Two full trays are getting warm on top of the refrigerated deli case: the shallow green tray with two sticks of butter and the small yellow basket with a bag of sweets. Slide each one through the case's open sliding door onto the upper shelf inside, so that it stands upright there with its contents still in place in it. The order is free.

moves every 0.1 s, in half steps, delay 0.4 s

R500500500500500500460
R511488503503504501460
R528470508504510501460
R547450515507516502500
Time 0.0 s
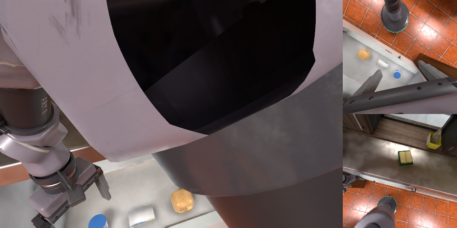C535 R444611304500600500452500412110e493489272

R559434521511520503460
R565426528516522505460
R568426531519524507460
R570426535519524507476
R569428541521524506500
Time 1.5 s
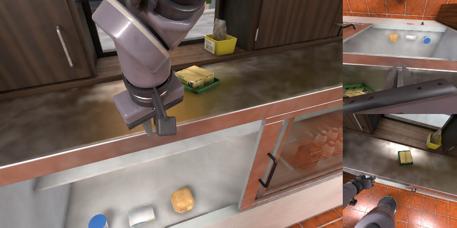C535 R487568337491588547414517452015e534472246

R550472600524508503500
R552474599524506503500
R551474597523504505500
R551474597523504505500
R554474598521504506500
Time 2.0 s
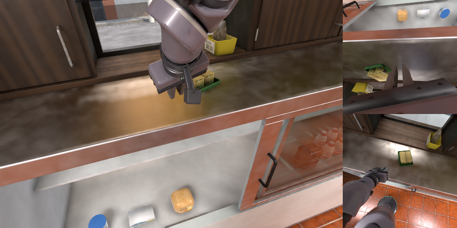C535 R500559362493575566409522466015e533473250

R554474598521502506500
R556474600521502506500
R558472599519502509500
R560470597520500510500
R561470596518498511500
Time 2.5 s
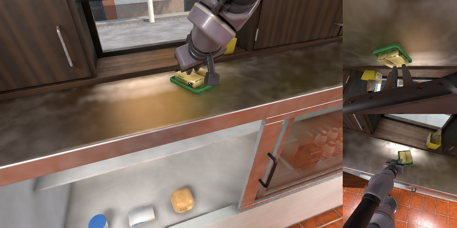C535 R514554389492561579406523473015e532475264

R563470594518496511500
R561472594518496511500
R560474590518496511500
R558476585518496511500
R555478575518496511500
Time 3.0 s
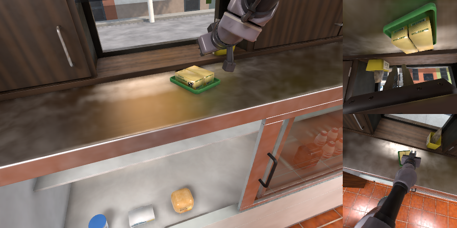C535 R529549414487547587405518476015e536481281

R547482563518496509500
R538486549514496506500
R530488537512496505500
R517492522
R509496510
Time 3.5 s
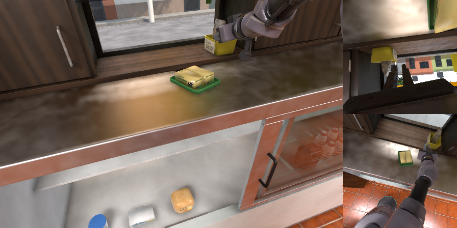C535 R544543436479533592404512474015e545493298

hold
hold
R499500503
R495502510
R491506519
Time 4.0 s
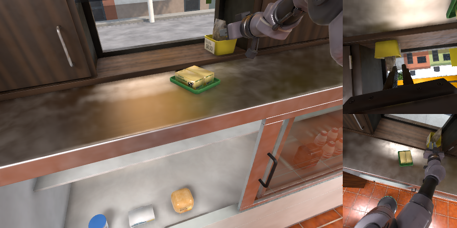C535 R549541443476526593405511472015e549499305

R487510533503500501500
R483512545
R479516555
R480518557503500501500
R483520553
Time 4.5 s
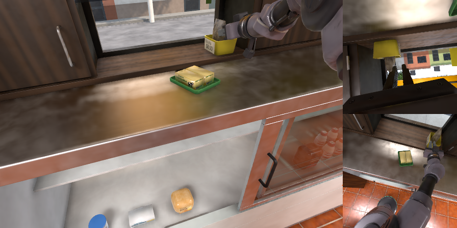C535 R548542446476526594405511472015e549501306

R487522546
R489520537502500499500
R492518530
R496516520
R497512511
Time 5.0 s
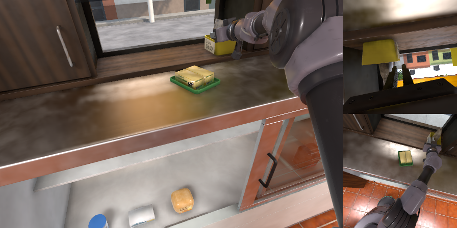C535 R543547460475525594405511472015e548516317

hold
R501500502
hold
R501500502500500500485
hold
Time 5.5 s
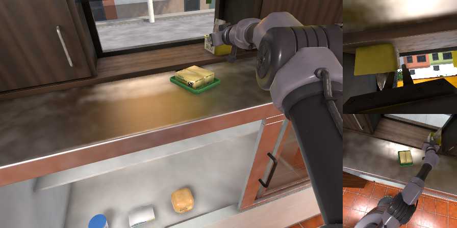C535 R541552466475525594405511472015e547528323

hold
hold
R500500500
hold
hold
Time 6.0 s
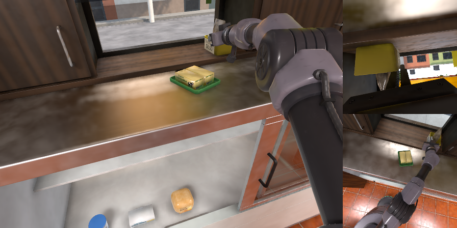C535 R541552466475524594405511472002e547528323

R500492500
R500484500
R503472495
R503464489
R505468482
R507478481
R505490488
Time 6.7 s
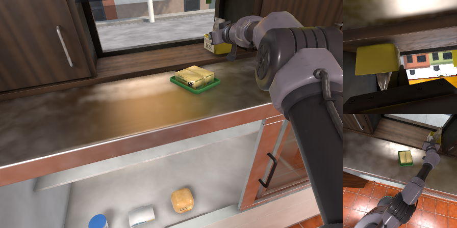C535 R541550466475525594405511472002e547528323

hold
hold
R500496492502500499500
R502494480
R501492464500502500500
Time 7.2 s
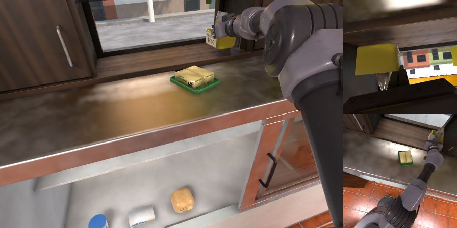C535 R543544462475524594405511472002e548520320

R499492450
R494494435500504500500
R490494421500508500500
R487496410497508499500
R483496407497510499500
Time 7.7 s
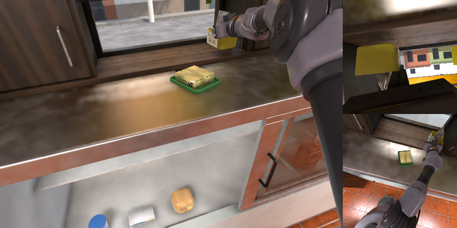C535 R543542457476523594404511473002e547514316

R481496405497512499500
R481498405497512499500
R483500405500514500500
R483500405500516500500
R484498409498518501500
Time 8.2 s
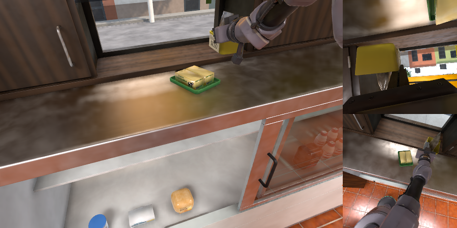C535 R540541434485523596402511482002e543493298

R487498410500520500500
R490500413499520498500
R490500415499522498500
R493500416500524500500
R493502416500524500500
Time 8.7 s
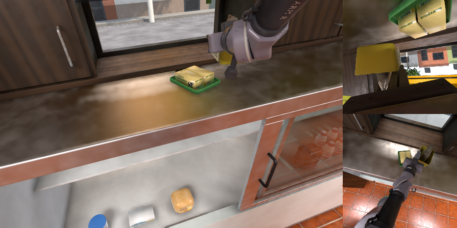C535 R536540407499524597401511497002e537479277

R493504416500526500500
R494506414500528500500
R492508413500530500500
R491512411500532500500
R488518407500532500500
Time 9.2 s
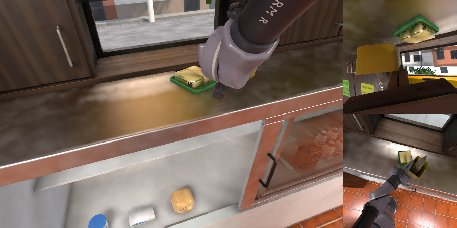C535 R533540383520524595402511518002e533474260

R483522407499534498500
R480528408499532498500
R477538413500530500500
R474550422497526499500
R471560434493520498500
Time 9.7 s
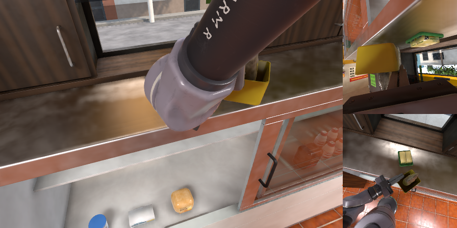C535 R531544357546524586411511544002e532473251

R470564451491514497500
R474564464491508497500
R478558476493504498500
R481548485496500499500
R484536490
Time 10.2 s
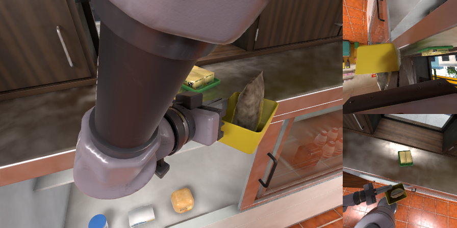C535 R524557336564526572423514563002e520475256

R490524495
R495512497
hold
R500500500
R500500500497500499500
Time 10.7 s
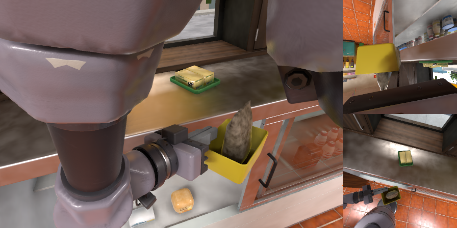C535 R519570330566528570425518564002e505480263

hold
hold
hold
R500504500
R500512500e500514500
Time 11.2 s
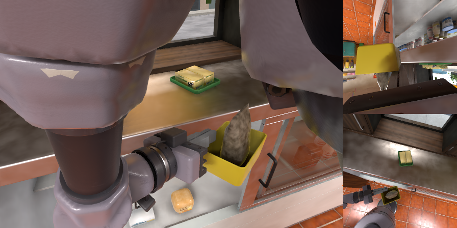C535 R518571330566529569425519564002e504481263

R500520500e502524499
R500528500e501532497
R500536500e498538501
R500546500e495544504
R500552500e489546505
R500546500e495544504
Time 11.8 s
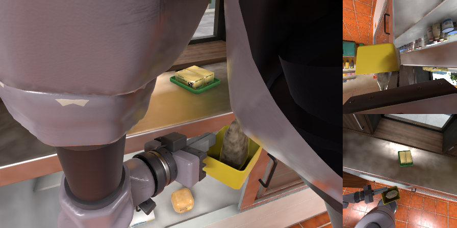C535 R519575330566529569425519564002e504484263

R500538500e502540499
R500536500e503538497
R500540500e500540500
R500542500e498542501
R500542500e498542501
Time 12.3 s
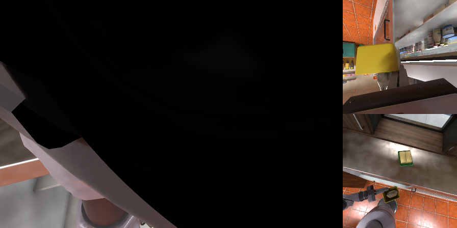C535 R518588330566529569425519564002e503495264

R500538500e500540500
R500536500e501538497
R500540500e500540500
R500540500e500542500
R500540500e500542500
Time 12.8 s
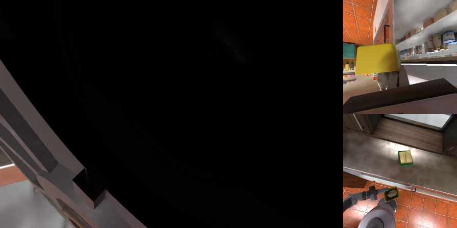C535 R519599330566529569425519564002e503507264

R499542498e498542501
R500540500e500540500
R500538500e500540500
R500540500e498540501
R500538500e500540500
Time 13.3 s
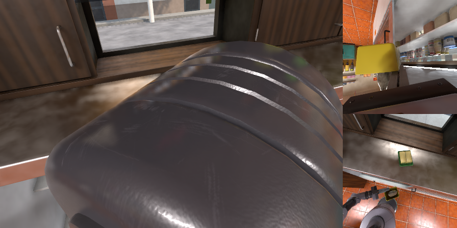C535 R519610330566529569425519564002e503518264

R500538500e502540499
R500540500e500540500
R500540500e498540501
R500538500e500538500
R500536500e501538497
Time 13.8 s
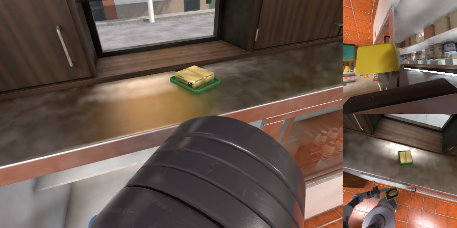C535 R518621330566529569425519564002e503529264

R500536500e501538497
R500534500e503538497
R500528500e508534493
R499518498e506524494
R499508498502500499500e501512497
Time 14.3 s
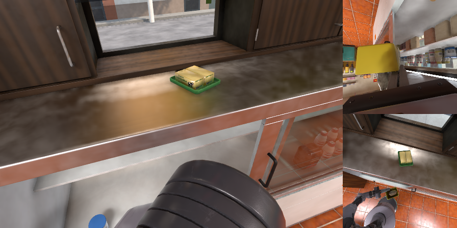C535 R518632330566529569425519564002e503540264

Re496502501
hold
hold
hold
R499500503
